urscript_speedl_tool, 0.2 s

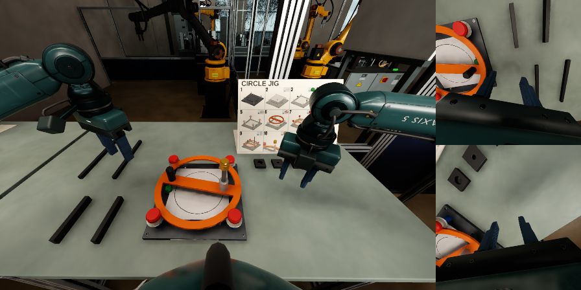R 201 310 252, 0 100 0, 86 0 -51, 43. L -260 254 292, 0 100 0, -91 0 40, 50. Base. Head 0 38. Camera 1264, 0 61 79, 100 0 0

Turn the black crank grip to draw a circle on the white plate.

halt
